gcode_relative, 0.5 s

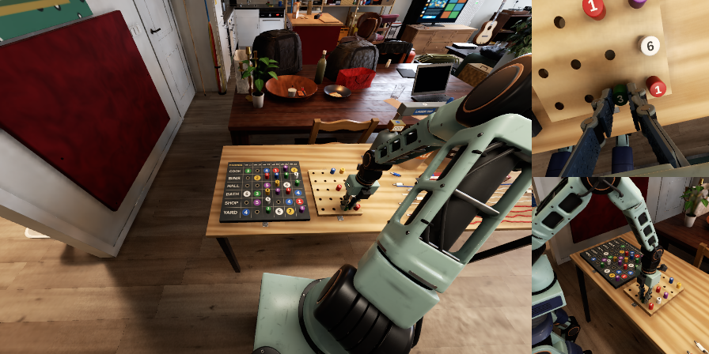R 445 -163 852, 0 0 -100, 15 -99 0, 21. Base. Camera -4 144 1535, 64 8 -77, 12 -99 0

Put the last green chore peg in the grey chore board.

G91 G1 X0.2 Y3.0 Z26.1 A0.0 B0.0 C0.0 S11.9
